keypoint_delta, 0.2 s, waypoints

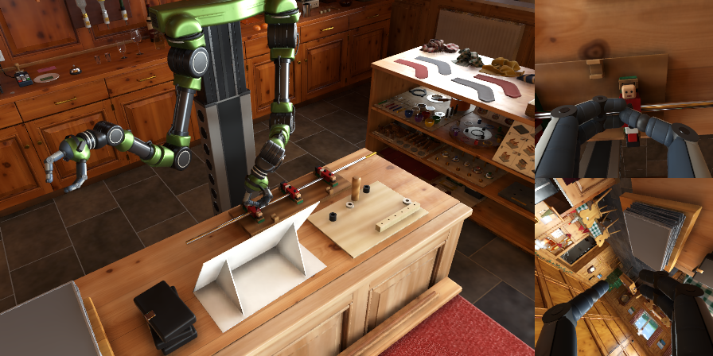R -647 683 984, -20 42 -89, 60 77 22, 41, tips 0 -30 145, 12 29 147, -12 29 147. L -94 1023 1250, 0 100 0, -91 0 -41, 0, tips 0 4 128, 12 -6 130, -12 -6 130. Base. Camera 1967, -3 58 81, 100 6 0

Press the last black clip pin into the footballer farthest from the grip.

R500500499503504502497497500t500500501i500500501m500500501 L500503500t500501501i500500500m500500500 B500500500
